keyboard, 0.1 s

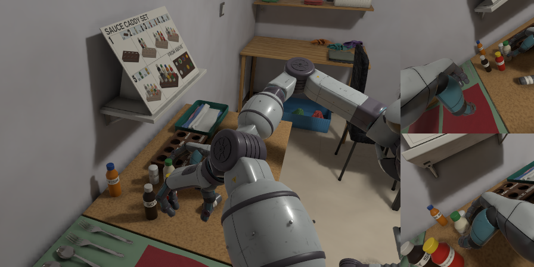R -92 685 834, -73 57 -37, -46 -1 89, 62, tips 22 17 153, 30 99 155, 6 98 154. L -27 556 521, 0 100 0, 94 0 -35, 61, tips 21 -17 153, 30 -99 155, 6 -99 155. Base. Camera 768, 0 53 85, 100 0 0

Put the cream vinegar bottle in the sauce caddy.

R> a4 f1 s2
